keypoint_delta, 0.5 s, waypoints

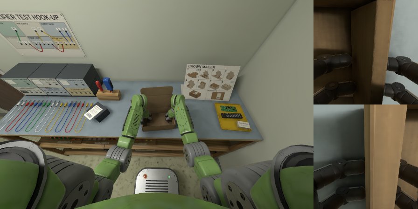R 126 779 405, -3 100 0, -99 -3 -10, 5, tips 19 -6 128, 18 15 128, -18 14 131, -18 -7 127. L -99 752 384, 1 100 1, -100 1 -9, 27, tips 18 18 129, 18 -25 133, -18 -19 128, -18 18 128. Base. Camera 778, 0 81 58, 100 0 0

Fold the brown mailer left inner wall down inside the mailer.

R500502500495500499505500500t499512491i499485492m499476488r499525470 L496509500529499501475499496t500478490i500525483m500528486r500470483 B500500500
